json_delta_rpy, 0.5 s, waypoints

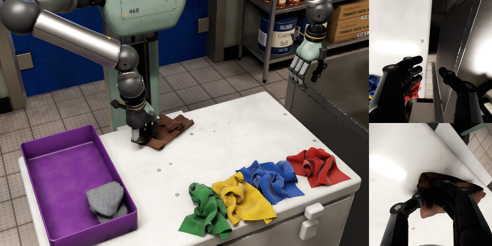R 446 -155 872, -16 18 -97, -61 75 24, 8, tips 0 -11 142, 23 13 145, 0 15 145, -23 14 145. L 555 368 1003, 0 1 -100, 0 100 1, 34, tips 0 26 145, 23 -25 147, 0 -25 147, -23 -25 147. Base. Camera 1524 -527 1780, -72 34 -60, 43 90 0

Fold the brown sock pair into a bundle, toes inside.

{"right": {"position": {"x": -3.5, "y": 3.4, "z": -2.6}, "rotation": {"roll": 0.0, "pitch": 0.1, "yaw": 0.0}, "grip": 0.00, "thumb": {"thumb_x": 0.0, "thumb_y": 5.8, "thumb_z": -1.0}, "index": {"index_x": 0.0, "index_y": -3.4, "index_z": 0.1}, "middle": {"middle_x": 0.0, "middle_y": -6.7, "middle_z": -0.9}, "ring": {"ring_x": 0.0, "ring_y": -5.3, "ring_z": -0.4}}, "left": {"position": {"x": 0.3, "y": -0.1, "z": -0.2}, "thumb": {"thumb_x": 0.0, "thumb_y": 0.1, "thumb_z": -0.1}, "index": {"index_x": 0.0, "index_y": 0.0, "index_z": -0.1}, "middle": {"middle_x": 0.0, "middle_y": -0.1, "middle_z": -0.1}, "ring": {"ring_x": 0.0, "ring_y": -0.1, "ring_z": -0.1}}, "base": {"forward": -0.2, "left": 0.0, "turn_left": 0.0}}
